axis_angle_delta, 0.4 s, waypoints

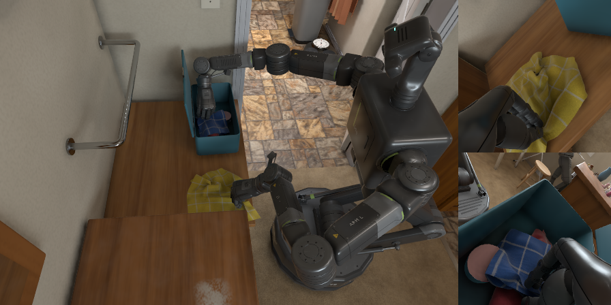R 611 -299 50, 7 1 -100, -23 97 -1, 11, tips 11 15 124, 20 37 120, 4 44 122, -12 47 121, -27 49 110. L 470 88 25, 0 0 -100, -99 12 0, 0, tips 13 -40 125, 19 -52 126, 4 -50 126, -13 -47 122, -28 -49 109. Base. Camera 544 628 1021, -2 -60 -80, -100 -1 3

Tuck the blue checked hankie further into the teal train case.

right position: 0.1 -1.8 2.0; rotation: -0.95 -0.16 -0.27 6.8; gripper: 1.1; thumb: 0.0 0.0 0.0; index: 0.0 0.0 0.0; middle: 0.0 0.0 0.0; ring: 0.0 0.0 0.0; little: -0.1 0.1 0.0
left position: 0.0 0.0 0.0; thumb: 0.5 -2.9 -1.3; index: 0.0 1.7 -0.7; middle: 0.1 0.8 -0.4; ring: 0.0 0.0 0.0; little: 0.0 0.0 0.0
base: 0.0 0.0 0.0
